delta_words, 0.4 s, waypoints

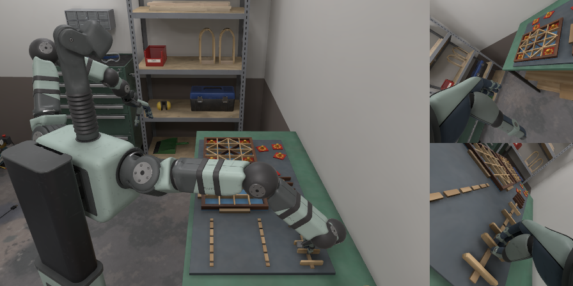R 316 797 723, 0 100 0, -1 0 100, 2, tips 13 31 105, 20 46 105, 6 46 105, -8 34 51. L -312 581 1256, 0 100 0, -49 0 -87, 81, tips 13 10 103, 18 -89 104, 3 -89 105, -11 -90 102. Base. Camera 834, 0 48 88, 100 -1 0

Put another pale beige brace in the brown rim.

R left 22 up 34 away 27 ccw 5 tipleft 1 close 2t501508497i500496498m499496498r500500498 L right 0 tipaway 0 B500500500
